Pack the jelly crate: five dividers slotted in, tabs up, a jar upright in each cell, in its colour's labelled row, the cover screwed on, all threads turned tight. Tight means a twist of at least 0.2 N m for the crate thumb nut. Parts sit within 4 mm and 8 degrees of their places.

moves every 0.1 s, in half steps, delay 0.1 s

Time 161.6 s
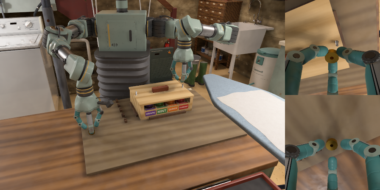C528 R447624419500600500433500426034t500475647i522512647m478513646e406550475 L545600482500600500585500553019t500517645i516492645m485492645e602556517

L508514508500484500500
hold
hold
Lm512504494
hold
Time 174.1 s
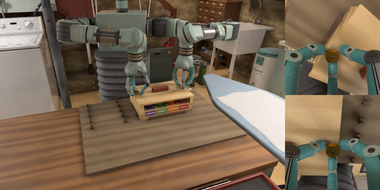C528 R490609464500600500400500507031t500477646i520511646m480512646e421543476 L547609482500600500497500400030t500523647i520489647m480489646e605553521

R498496502500362498500 L498496502500368500500
R498496504500362500500 L498496502500366500500
R498496502500362500500 L498496502500366500500
R498498502500360500500 L498496504500366500500
R498496502500360498500 L498496502500368500500
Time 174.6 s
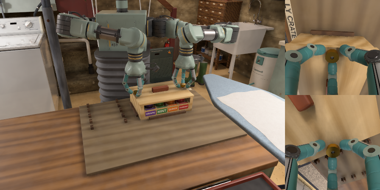C528 R490609464500600500446500416031t500477646i520511646m480512646e422537477 L547609482500600500584500446030t500523647i520489647m480488646e605557521

R498496502500360498500 L496496502500368500500e500508496
R498496502500366500500 L496498502500366500500
R496498502500390500500 L498496502500366500500
R498496502500420500500 L498496504500370500500
R498496502500456500500 L498496502500394500500
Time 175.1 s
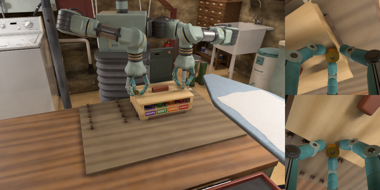C528 R490608464500600500541500409031t500477646i520511646m480512646e423534478 L547608483500600500590500544030t500523647i520489647m480488646e605559521

L498498502500422500500
L498498502500456500500
hold
L498496502
hold
